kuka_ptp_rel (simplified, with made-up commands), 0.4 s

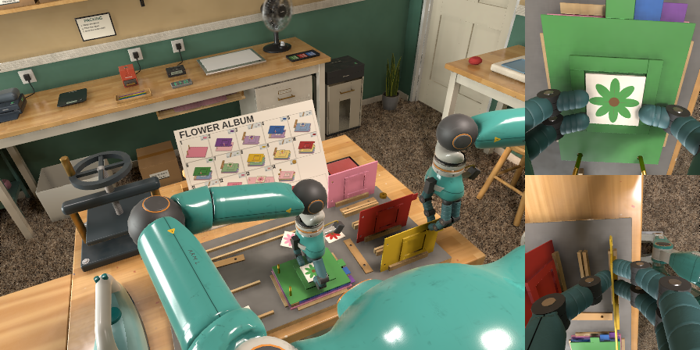R joints 86 94 -63 137 -76 85 64, 317 -274 1009, 1 1 -100, -100 1 -1, 0, tips 0 -8 146, 12 7 147, -12 7 147. L joints 103 39 -86 111 -88 77 -88, 374 14 918, 1 0 -100, -100 1 -1, 43, tips 0 32 130, 12 -28 131, -12 -28 131. Torso joints 470. Base. Camera -157 262 1638, 78 -23 -59, -35 -93 -10

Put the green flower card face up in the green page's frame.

R: SET_thumb({thumb_x 0.0, thumb_y 11.3, thumb_z -8.1})
R: SET_index({index_x 0.0, index_y -9.1, index_z -4.9})
R: SET_middle({middle_x 0.0, middle_y -8.8, middle_z -5.3})
L: PTP_REL {A1 0.16, A2 -0.04, A3 -0.09, A4 0.28, A5 -0.37, A6 0.02, A7 0.42}
L: GRIP(47.4)
L: SET_thumb({thumb_x 0.0, thumb_y 8.1, thumb_z 2.4})
L: SET_index({index_x 0.0, index_y -8.0, index_z 2.0})
L: SET_middle({middle_x 0.0, middle_y -7.9, middle_z 1.4})
